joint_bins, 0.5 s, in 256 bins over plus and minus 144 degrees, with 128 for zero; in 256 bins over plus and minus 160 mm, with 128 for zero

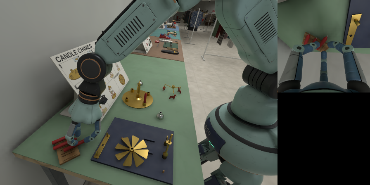R joints -7 38 89 16 30 -133, 603 110 45, 26 18 -95, -59 80 -1, 26, tips 0 -21 147, 18 10 147, -18 11 147. Torso joints 282. Base. Camera 440 390 423, -5 -84 -55, -100 1 8

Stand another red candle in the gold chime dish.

128 129 128 129 127 126 47 128 128 128 128 128 128 128 128 128 128 128 128 128
